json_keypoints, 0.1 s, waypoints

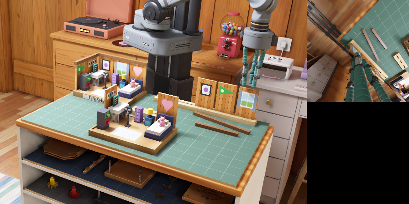R 58 600 176, 0 0 -100, 92 40 0, 26. Base. Camera 1321 1459 681, -62 -68 -38, -76 65 7
{"arm": {"points": [58.9, 600.2, 295.8, 37.1, 590.7, 175.9, 79.7, 609.2, 175.7]}, "base": [0.0, 0.0, 0.000]}

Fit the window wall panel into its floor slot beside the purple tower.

{"arm": {"points": [57.7, 600.3, 292.9, 36.0, 591.3, 173.0, 78.6, 609.9, 172.9]}, "base": [0.1, -0.1, 0.000]}
